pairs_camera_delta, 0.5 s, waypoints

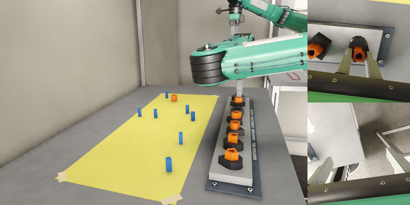R 432 -346 1253, 6 96 29, 43 -29 86, 110. L 365 -41 994, 5 96 29, 44 -28 85, 27. Base. Camera 326, -5 -95 -29

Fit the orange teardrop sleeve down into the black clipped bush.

R: position x=+0 y=+0 z=+0 rotation rx=+0.1 ry=+0.0 rz=-0.1 | L: position x=-10 y=-15 z=-1 rotation rx=+0.0 ry=+2.2 rz=+0.7 grip=+4 | base forward=+0 left=+0 turn_left=+0.0
